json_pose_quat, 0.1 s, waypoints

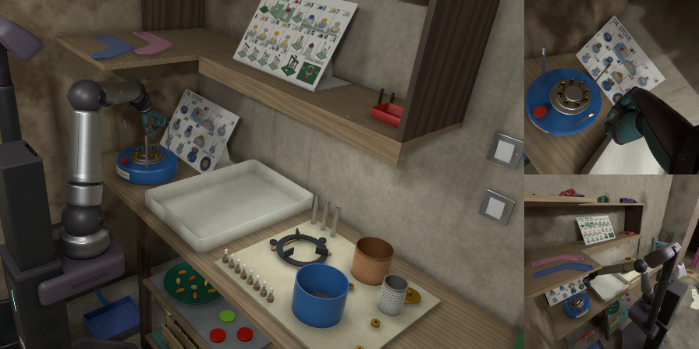R 492 367 239, 0 0 -100, 93 37 0, 0, tips 15 36 122, 16 57 123, 6 43 73, -10 40 65, -22 39 58. Base. Camera -363 -1188 1008, 61 64 -46, 75 -65 9
{"arm": {"position": [0.492, 0.367, 0.239], "rotation": [0.000, 0.559, 0.829, 0.000], "gripper": 0.000, "thumb": [0.015, 0.036, 0.122], "index": [0.016, 0.057, 0.123], "middle": [0.006, 0.043, 0.073], "ring": [-0.010, 0.040, 0.065], "little": [-0.022, 0.039, 0.058]}, "base": [0.000, 0.000, 0.000]}

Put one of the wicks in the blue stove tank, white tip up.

{"arm": {"position": [0.515, 0.255, 0.239], "rotation": [0.000, 0.565, 0.825, -0.001], "gripper": 0.011, "thumb": [0.015, 0.028, 0.125], "index": [0.015, 0.065, 0.126], "middle": [0.006, 0.043, 0.074], "ring": [-0.010, 0.040, 0.066], "little": [-0.021, 0.039, 0.060]}, "base": [-0.001, -0.001, 0.000]}
